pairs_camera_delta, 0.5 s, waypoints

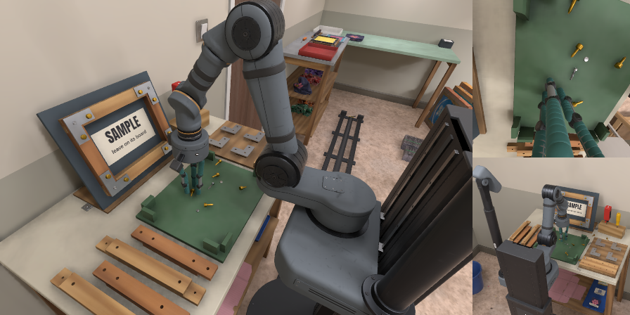R -136 95 785, -6 79 62, 89 -24 40, 26. Base. Camera 582, 7 -78 -62

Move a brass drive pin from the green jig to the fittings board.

position x=-1 y=+1 z=+1 rotation rx=+0.1 ry=-0.3 rz=+0.3 grip=-12 | base forward=+0 left=+0 turn_left=+0.0
